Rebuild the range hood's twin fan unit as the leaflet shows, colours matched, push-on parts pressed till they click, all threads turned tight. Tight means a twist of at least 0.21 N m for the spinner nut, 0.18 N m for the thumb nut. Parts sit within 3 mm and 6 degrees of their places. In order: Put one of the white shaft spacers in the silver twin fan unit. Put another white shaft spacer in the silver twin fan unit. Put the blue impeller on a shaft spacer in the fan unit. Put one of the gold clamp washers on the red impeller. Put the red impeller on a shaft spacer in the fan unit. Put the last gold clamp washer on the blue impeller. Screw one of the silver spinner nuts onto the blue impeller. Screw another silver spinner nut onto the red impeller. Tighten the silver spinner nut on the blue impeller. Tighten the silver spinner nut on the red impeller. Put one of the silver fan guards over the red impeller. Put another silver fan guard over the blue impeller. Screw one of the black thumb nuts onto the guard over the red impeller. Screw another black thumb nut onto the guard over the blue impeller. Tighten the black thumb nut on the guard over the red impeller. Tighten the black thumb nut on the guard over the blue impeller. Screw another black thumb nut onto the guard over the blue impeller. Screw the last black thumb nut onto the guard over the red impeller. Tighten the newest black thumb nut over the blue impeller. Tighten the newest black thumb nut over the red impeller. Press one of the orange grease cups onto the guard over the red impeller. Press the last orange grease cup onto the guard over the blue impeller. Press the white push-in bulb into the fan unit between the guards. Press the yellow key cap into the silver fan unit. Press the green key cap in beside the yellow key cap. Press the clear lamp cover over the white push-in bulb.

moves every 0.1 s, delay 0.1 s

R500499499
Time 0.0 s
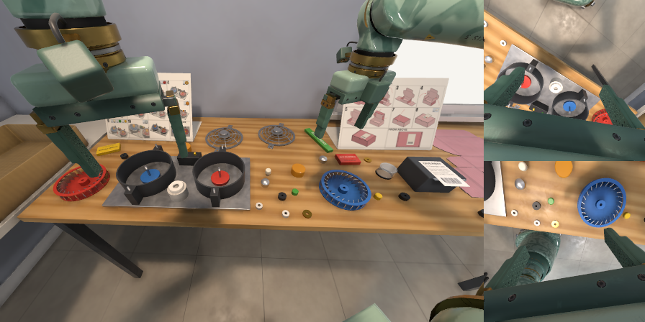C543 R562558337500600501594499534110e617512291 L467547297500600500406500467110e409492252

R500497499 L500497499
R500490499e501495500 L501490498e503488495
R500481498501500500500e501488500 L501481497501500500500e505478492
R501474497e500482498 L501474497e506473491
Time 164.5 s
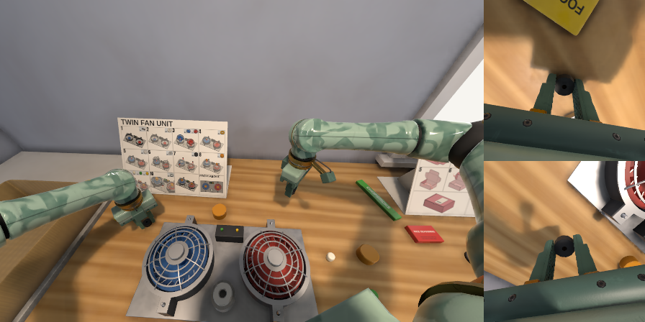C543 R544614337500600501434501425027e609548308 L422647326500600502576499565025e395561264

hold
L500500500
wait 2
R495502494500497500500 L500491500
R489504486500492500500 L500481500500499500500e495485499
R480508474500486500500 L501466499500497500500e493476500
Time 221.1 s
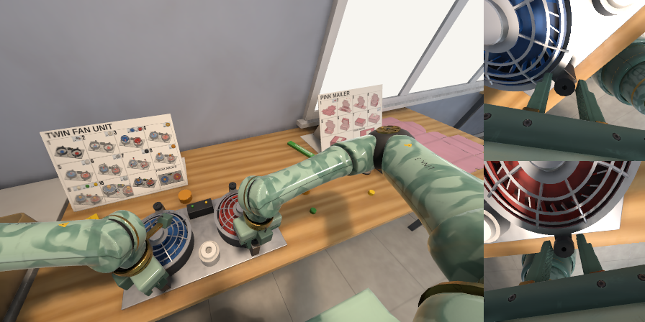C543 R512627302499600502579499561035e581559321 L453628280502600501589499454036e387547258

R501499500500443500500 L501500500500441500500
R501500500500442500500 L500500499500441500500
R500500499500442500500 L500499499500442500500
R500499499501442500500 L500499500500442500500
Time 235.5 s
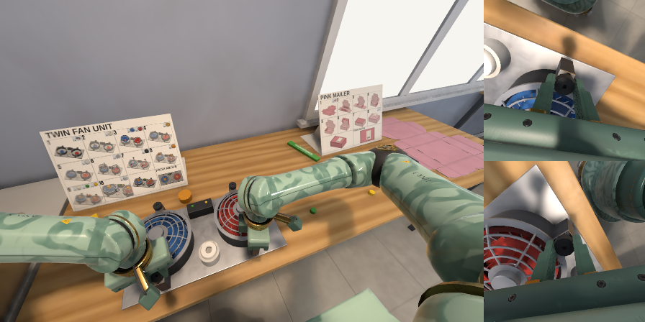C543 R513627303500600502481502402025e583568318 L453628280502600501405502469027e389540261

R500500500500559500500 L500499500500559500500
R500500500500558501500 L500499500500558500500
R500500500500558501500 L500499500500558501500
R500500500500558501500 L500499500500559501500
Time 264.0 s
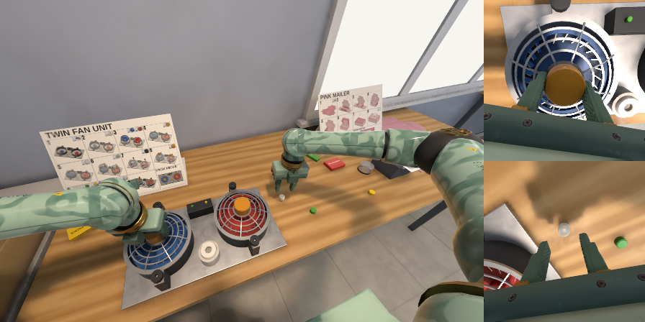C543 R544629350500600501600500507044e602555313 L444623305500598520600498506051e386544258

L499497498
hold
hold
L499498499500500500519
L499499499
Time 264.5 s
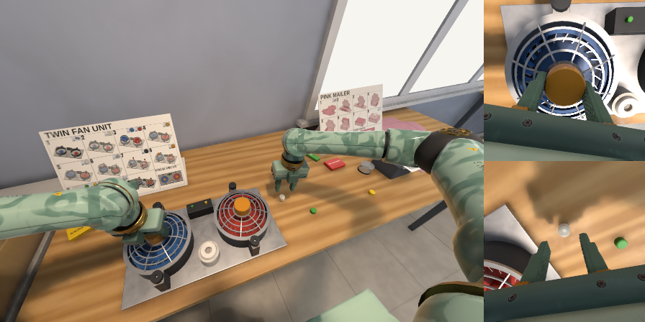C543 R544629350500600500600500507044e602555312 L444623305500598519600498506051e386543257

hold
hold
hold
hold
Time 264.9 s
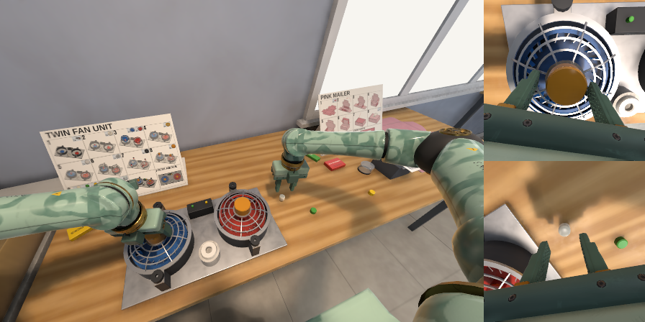C543 R544629350500600501600500507044e602555312 L444623305500598519600498507070e386543257

hold
L501490499
L501481499499499500500
L500477499498497500500
L500477499496495500500
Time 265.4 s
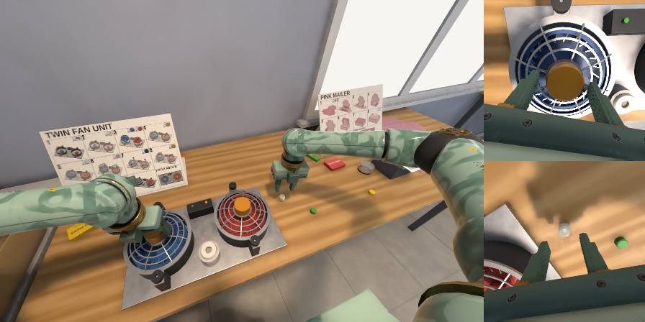C543 R544629350500600501600500507044e602555312 L444619304500598519600498507070e386541257

L500473498492488498500
L500469497488483498500
L501473497489485498500
L501482498492489498500
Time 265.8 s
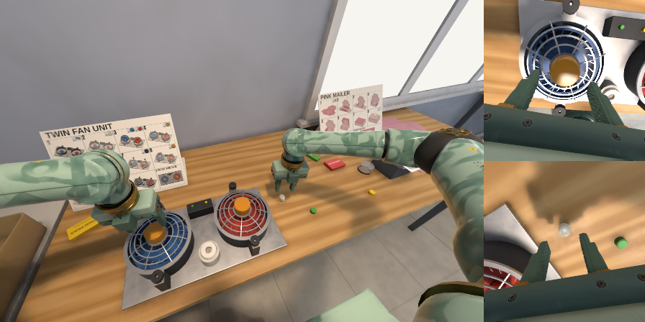C543 R544629350500600501600500507044e602555313 L444606304500600506597499526070e388530258

L500491499
L500497499498498500500
hold
L500500500500500500500
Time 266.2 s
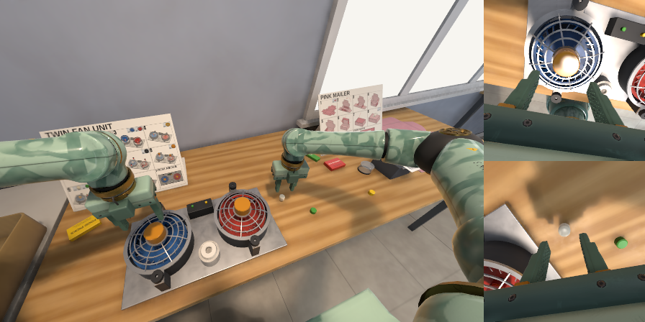C543 R544629350500600501600500507044e602555313 L444603303501600501594499533070e389528259

R500501500
R500509500 L500500499
R500519500
R500527500
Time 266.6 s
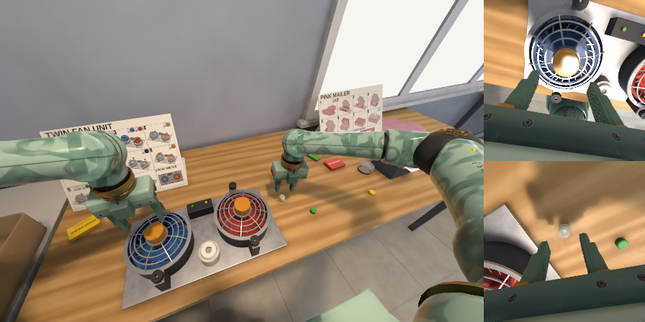C543 R544632351500600500600500507044e601557313 L444603303501600501594499533070e389528259

R500530500
R500523500
R500513499501501500500
R500505499
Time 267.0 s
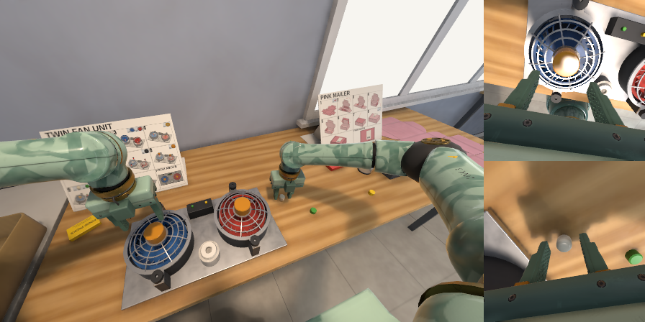C543 R544642351500600500600500507044e599561313 L444603303501600501594499533070e389528259

hold
hold
R500499500500500500460
R501499500500500500460
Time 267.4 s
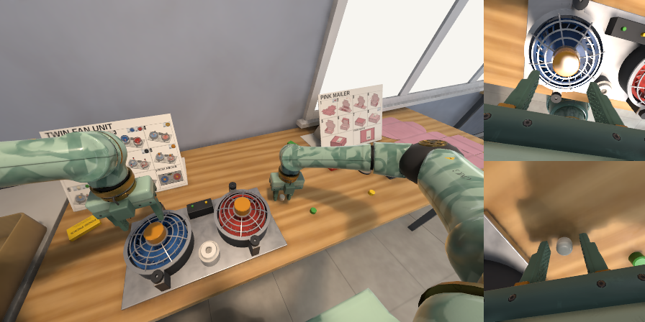C543 R544644351500600501600500506032e599562313 L444603303501600501594499533070e389528259

R500499500500500500468
hold
hold
hold
R501490499 L500493500500498500500
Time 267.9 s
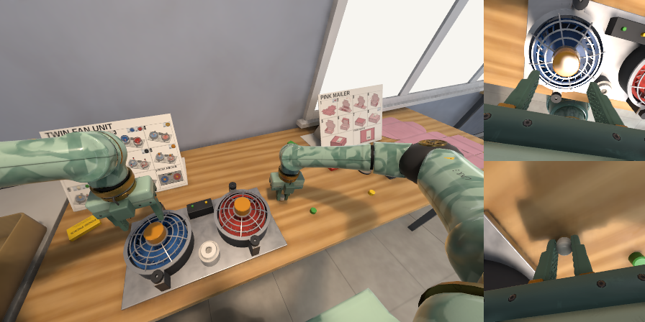C543 R544644351500600501600500506020e599562313 L444603303501600501594499533070e389528259

R501478499 L500485500500495500500
R500462499 L500477499500492500500
R498450498 L500473499500490500500
R494441495 L500477499500492500500
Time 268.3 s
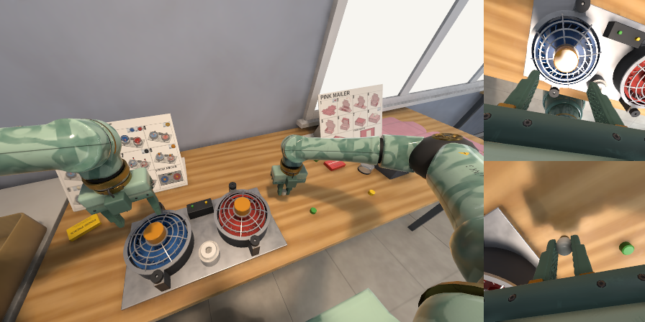C543 R544632350500600501600500506020e601558312 L444596303501600501591499541070e389525258

R488439489 L500485499500495500500
R477445480 L500493500500497500500
R466455472
R457468465
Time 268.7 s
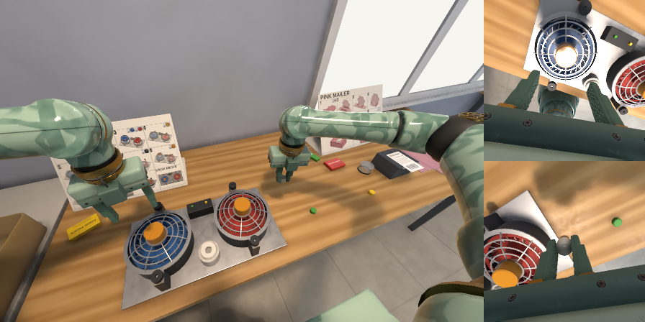C543 R536608344500600502600500507020e602547313 L444591304501600501588499548070e389520256

R453481461
R450491458
R449497457 L500499499
R449499458
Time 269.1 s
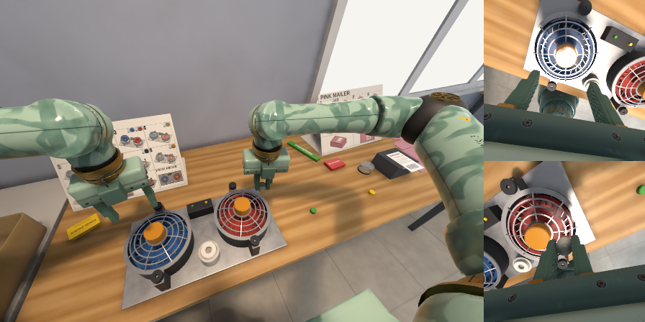C543 R516601328500600502600500507020e590541320 L444591303501600501588499548070e389520257

R449500458
R449504458
R450510459
R455524462
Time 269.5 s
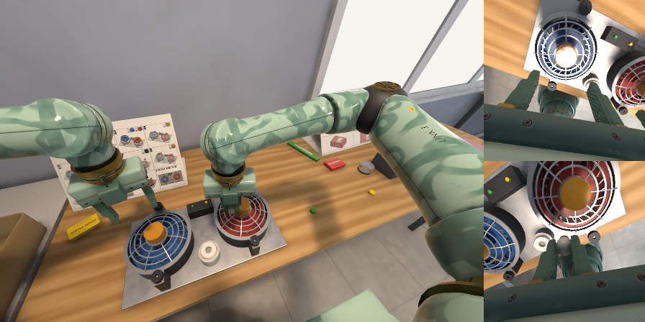C543 R494602311500600501600500507020e567539326 L444591303501600501588499547070e389520256

R463537469
R475544479
R486544488
R494534495
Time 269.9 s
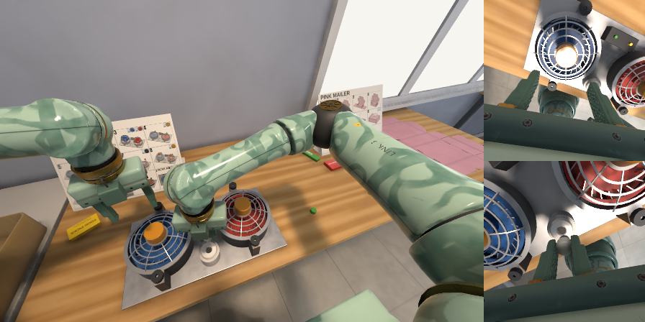C543 R480618300500600501600500507020e547547325 L444591303501600501588499547070e390520256

R498522498e500520497
R500510500
hold
hold
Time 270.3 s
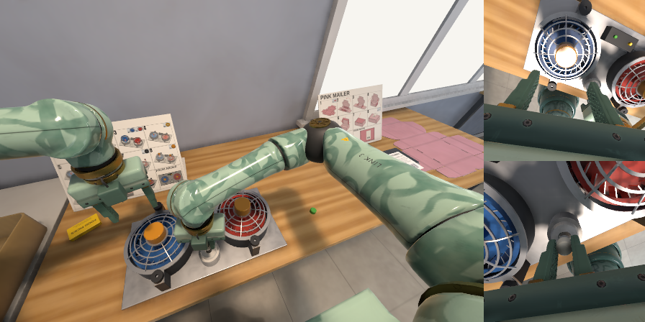C543 R479626299499600501600501506020e545555323 L444591303501600501588499547070e389520257

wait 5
R501503499
R501506498501500500500
R500506499
R500504500
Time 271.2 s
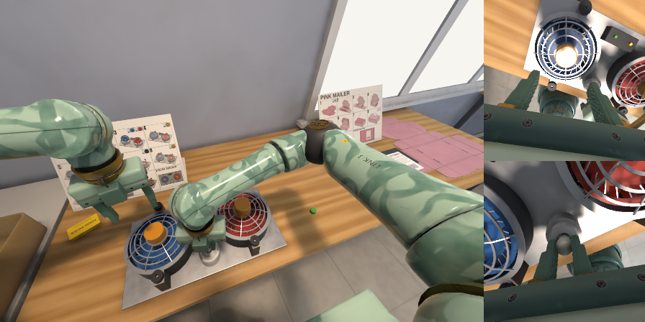C543 R479628299499600501600501507020e545556323 L444591303501600501588499547070e389520257

R500504500
R500504499
R500502499
hold
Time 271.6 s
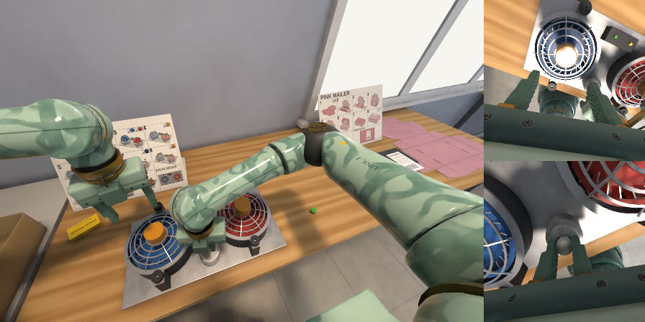C543 R479630299499600502600500507020e545558323 L444591303501600501588499547070e389520257

hold
R500502500
R500505500
R500506499
R500506499
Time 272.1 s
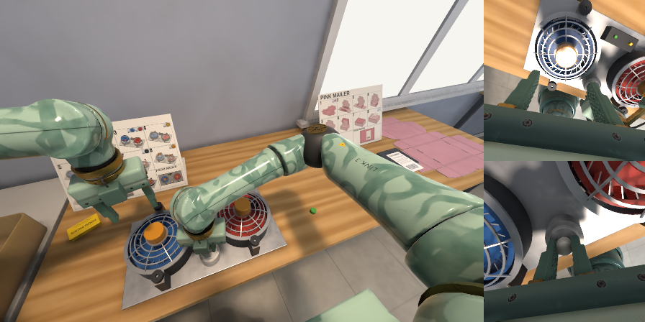C543 R479631299499600502600500507020e545559323 L444591303501600501588499547070e389520257

R501507499
R501509500
hold
hold
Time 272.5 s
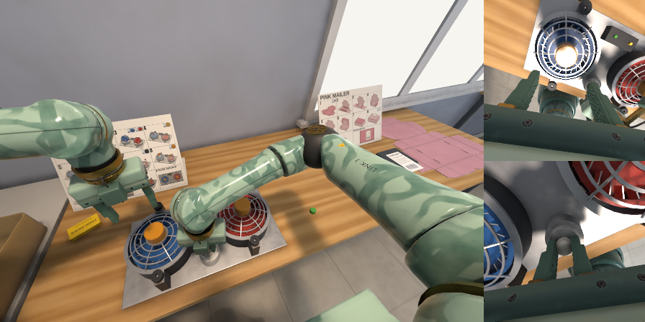C542 R479631299499600502600501507020e545559323 L444591304501600501588499547070e389520257

R501505500500500500500
R501502500
R501500500
R500498500
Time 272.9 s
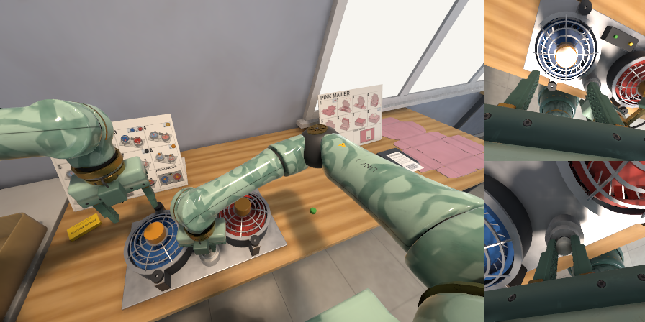C543 R479631299499600502600501507020e545559323 L444591303501600501588499547070e389520257

hold
R500497500
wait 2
R500498500500500500520
R500499500
hold
R501501499
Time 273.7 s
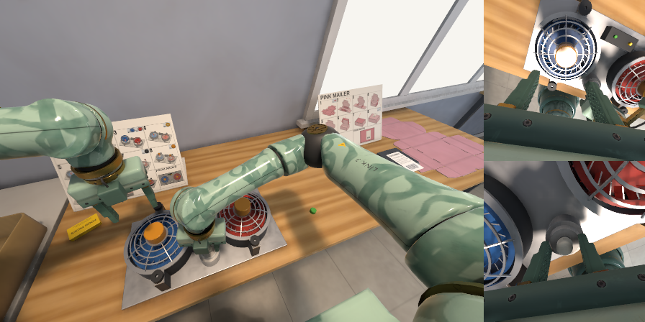C543 R479631299499600502600501507040e545559323 L444591303501600501588499547070e389520257

hold
hold
hold
hold
R500492500
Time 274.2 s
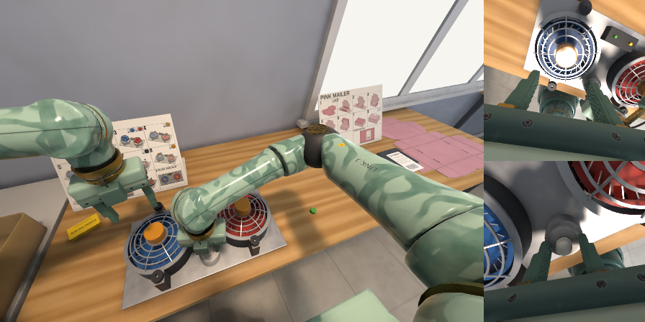C543 R479631299499600502600501507040e545559323 L444591303501600501588499547070e389520257

R500484500
R500482499
R501484499
R507480502
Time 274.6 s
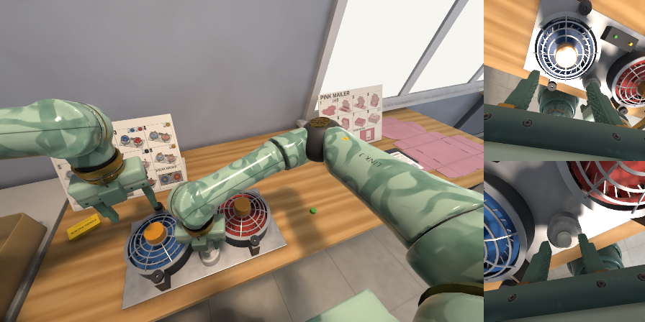C543 R479625299499600502600501507040e545554324 L444591303501600501588499547070e389520257

R516476506500500500504
R533482512e537488506
R548492518e553496504
R557498521e563498500
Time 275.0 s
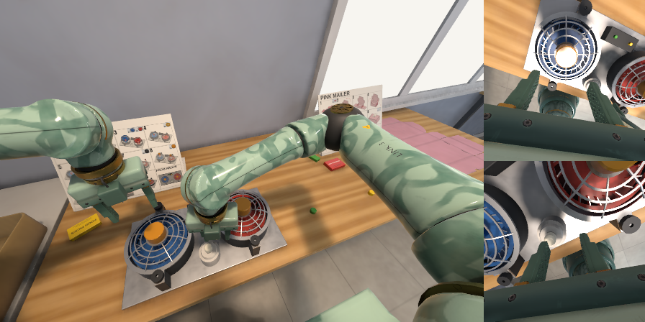C543 R489618303498600502600502507044e554549325 L444591303501600501588499547070e390520257

R559500522e565499494
R560500523e567500487
R560500523
R561500523
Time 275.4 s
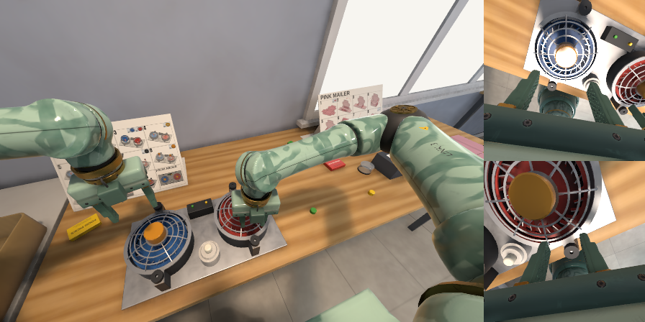C543 R517617314498600502600501507044e588548320 L444591303501600501588499547070e389520256

R561501522
R560501522
R560501523
R561501523
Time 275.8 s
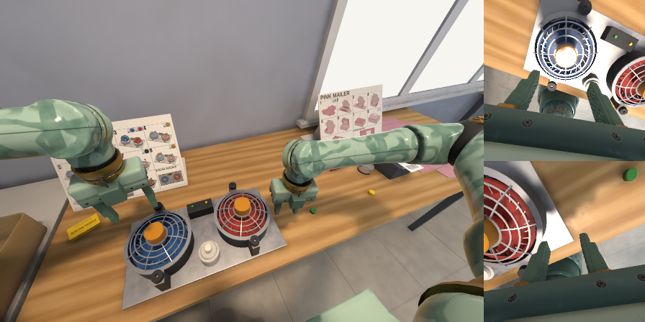C543 R543617323499600502600501507044e612547306 L444591303501600501588499547070e389520257

R561500523
R560500523
R560500523500500499500
R560501522
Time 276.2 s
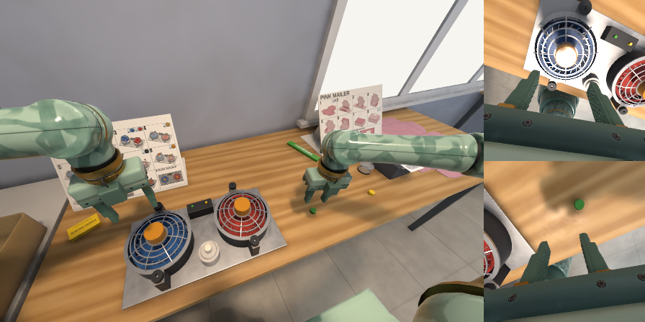C543 R566617331499600502600500507044e623546294 L444591303501600501588499547070e389520257

R560500522500500499500
R560500523
R561500523
R560500523500500499500
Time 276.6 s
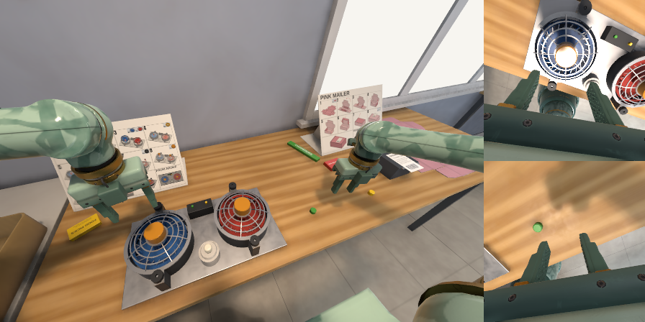C543 R595618342500600501600500507044e631545281 L444591303501600501588499547070e389520257

R560500523
R559500523
R559501523
R557507522
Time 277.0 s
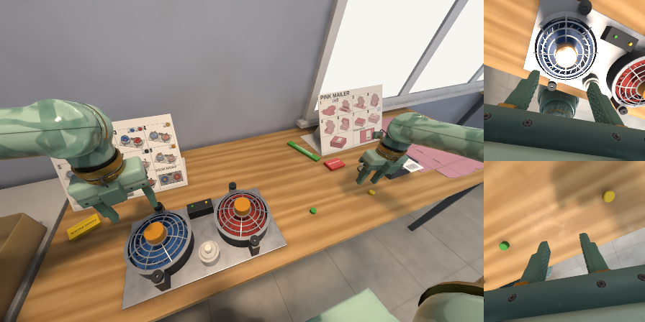C543 R617617350499600500600501508044e631544281 L444591303501600501588499547070e389520257

R553516520
R539527515
R523534510e486509523
R511530505e489508516
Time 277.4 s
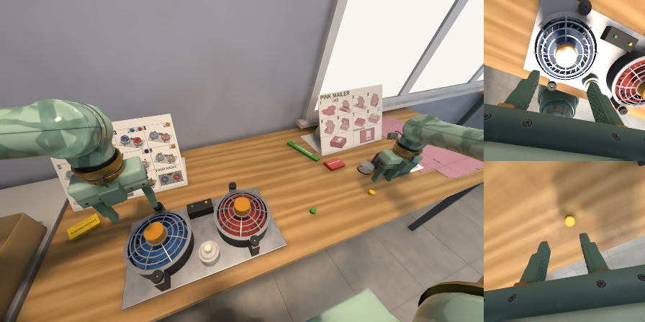C543 R637628357499600499600502507044e625548290 L444591303501600501588499547070e389520256

R504519503
R500510499
R499503500
hold
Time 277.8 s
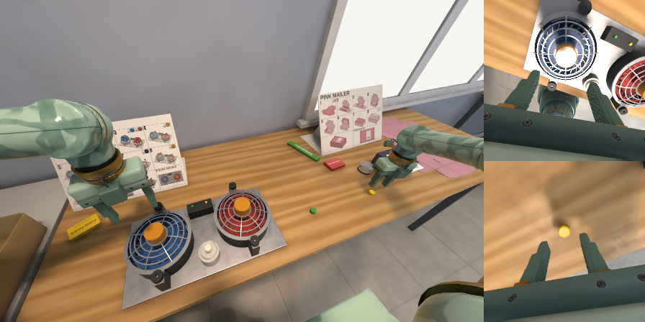C543 R638634358499600500600501507044e624550293 L444591303501600501588499547070e389520257

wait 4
R499499500
hold
hold
hold
R500506499
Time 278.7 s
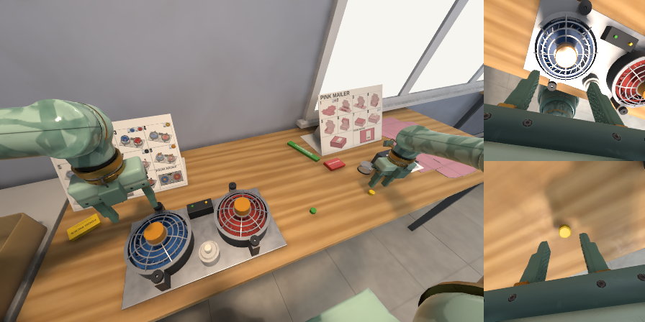C543 R637634358500600500600500507044e624550293 L444591303501600501588499547070e389520257

R500513499
R500521499
R501525500
R501520500
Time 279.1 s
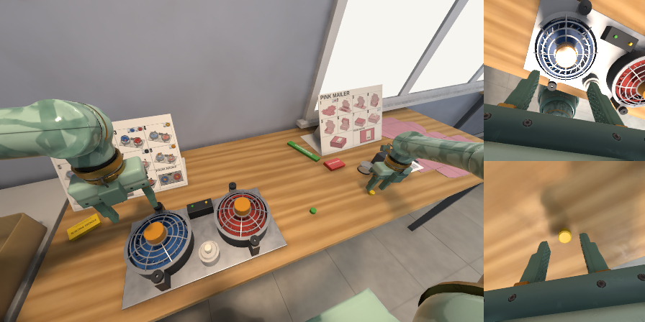C543 R638642358499600500600501507044e621554295 L444591303501600501588499547070e389520257

R500513499
R500508499500500500500
R500505500
R500503500
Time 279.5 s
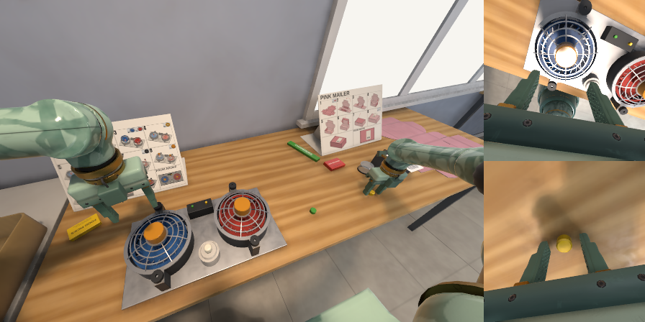C543 R638646358499600500600501507044e619557297 L444591303501600501588499547070e389520257

hold
hold
R500499500500500500460
R500499500500500500460
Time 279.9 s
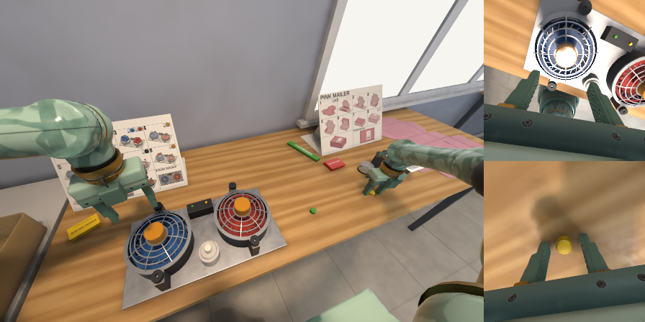C543 R638647358499600500600501507027e619557297 L444591303501600501588499547070e389520257

R500499500500500500474
hold
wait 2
R500491499
R499480499
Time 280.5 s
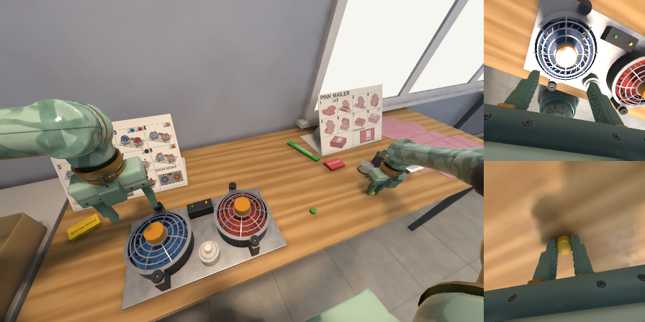C543 R638646357499600500600501507021e620556297 L444591303501600501588499547070e389520257

R499465499
R496454499
R487447498
R476447496499501500500
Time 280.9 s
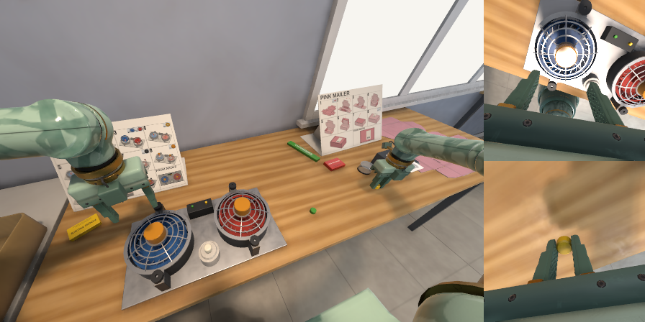C543 R637633358500600500600500507021e624550292 L444591303501600501588499547070e389520257

R462455495499502500500
R451467493499503500500
R443480493
R439490492499503501500
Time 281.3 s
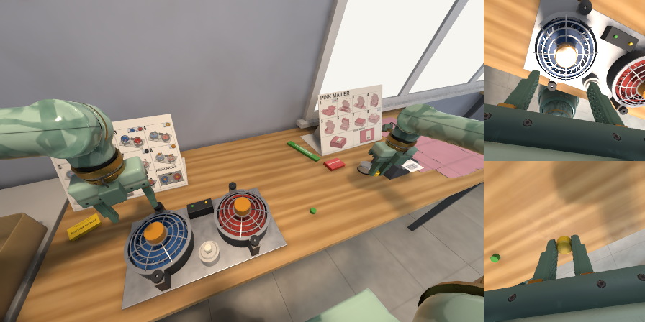C543 R620613356501600501600499504021e629545285 L444591303501600501588499547070e389520257

R437497492499503501500
R437499491499503501500
R436500491500503501500e488498520
R437500491500503501500
